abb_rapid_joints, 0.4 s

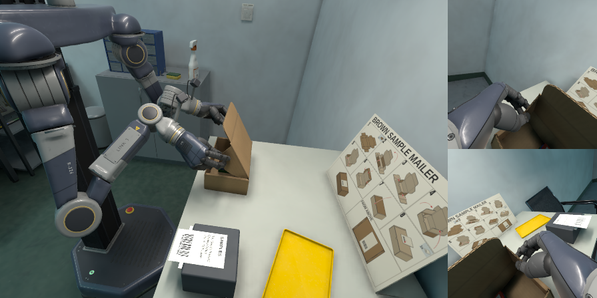R joints 43 25 -91 122 -33 -92 128, 482 -101 932, 76 38 -53, 45 -89 0, 0, tips 15 41 125, 25 57 126, 5 54 125, -10 43 56, -22 42 51. L joints 49 25 -94 123 -33 -90 128, 484 114 930, 77 -37 -53, -44 -90 -1, 0, tips 17 -38 124, 26 -56 127, 6 -52 125, -10 -43 56, -22 -42 51. Torso joints 520. Base. Camera 527 -619 1319, -7 82 -56, 99 13 6
T_ROB_R: MoveAbsJ [43.5,25.2,-91.0,122.3,-33.3,-91.5,128.3], vmax, fine, tool0;
T_ROB_R: g_MoveTo 0.0;
T_ROB_R: Set_thumb [15.3,41.0,124.5];
T_ROB_R: Set_index [25.1,56.5,126.3];
T_ROB_R: Set_middle [5.1,54.5,125.2];
T_ROB_R: Set_ring [-10.5,43.1,55.9];
T_ROB_R: Set_little [-22.0,41.6,51.2];
T_ROB_L: MoveAbsJ [48.6,24.9,-94.0,122.8,-33.5,-89.8,128.2], vmax, fine, tool0;
T_ROB_L: g_MoveTo 0.4;
T_ROB_L: Set_thumb [16.6,-38.2,124.2];
T_ROB_L: Set_index [25.6,-55.7,126.6];
T_ROB_L: Set_middle [5.8,-51.5,124.6];
T_ROB_L: Set_ring [-10.5,-42.6,55.7];
T_ROB_L: Set_little [-22.0,-42.2,50.7];
Set_torso [520.4];
Set_base [0.0,0.0,0.0];

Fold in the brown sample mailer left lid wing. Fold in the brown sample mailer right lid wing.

T_ROB_R: MoveAbsJ [51.2,24.0,-100.6,120.9,-32.1,-90.0,128.3], vmax, fine, tool0;
T_ROB_R: Set_thumb [15.4,63.2,115.3];
T_ROB_R: Set_index [20.7,41.6,120.1];
T_ROB_R: Set_middle [5.1,43.7,119.6];
T_ROB_R: Set_ring [-10.2,42.5,55.9];
T_ROB_R: Set_little [-21.3,40.6,52.0];
T_ROB_L: MoveAbsJ [56.0,24.2,-103.5,121.5,-32.1,-88.4,128.0], vmax, fine, tool0;
T_ROB_L: g_MoveTo 0.0;
T_ROB_L: Set_thumb [16.1,-59.1,115.2];
T_ROB_L: Set_index [20.6,-38.8,118.6];
T_ROB_L: Set_middle [5.7,-45.0,120.4];
T_ROB_L: Set_ring [-10.7,-42.9,55.5];
T_ROB_L: Set_little [-21.5,-41.7,50.9];
Set_base [0.2,-0.1,0.0];
